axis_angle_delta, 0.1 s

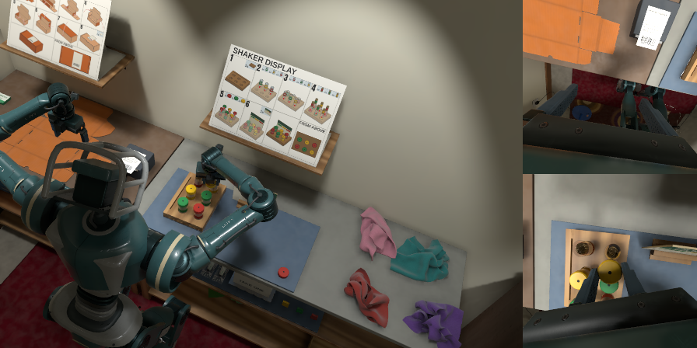R 513 -109 143, 23 9 -97, 36 -93 0, 41. L 332 361 302, 0 0 -100, 0 -100 0, 110. Base. Camera -507 -572 1566, 62 16 -77, 39 -91 12

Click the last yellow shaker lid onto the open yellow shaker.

right position: 2.5 0.0 -1.2; rotation: 0.00 -0.36 -0.93 1.5; gripper: 3.0
left position: 0.0 0.0 0.0
base: 0.0 0.0 0.0
